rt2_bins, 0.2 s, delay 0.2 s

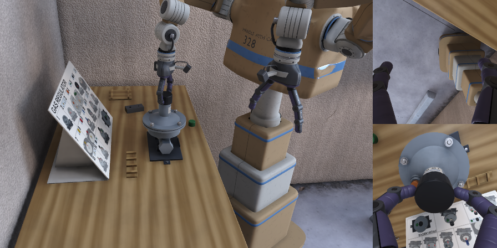R 428 -140 200, 1 1 -100, 81 59 1, 51, tips 0 -34 138, 0 34 138. L 398 294 320, 0 0 -100, 0 -100 0, 126, tips 0 75 146, 0 -74 147. Base. Camera 1068 724 714, -57 -66 -49, -77 63 5

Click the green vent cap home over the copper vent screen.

0 128 128 128 128 128 128 114 128 128 128 128 128 128 128 128 128 128 128 128 0 128 128 128 128 128 128 128 128 128
